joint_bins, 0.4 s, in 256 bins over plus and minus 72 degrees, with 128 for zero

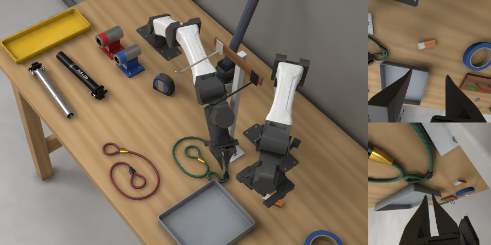R joints 71 56 43 38 89 7, 259 293 63, 20 65 -73, -91 39 10, 12. L joints -37 -2 102 77 91 -35, 232 466 139, 2 4 -100, -3 100 4, 75. Camera 1035 1000 1597, -40 -47 -79, -78 62 3

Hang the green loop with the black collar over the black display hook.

128 132 129 133 118 120 102 128 128 128 128 128 128 255
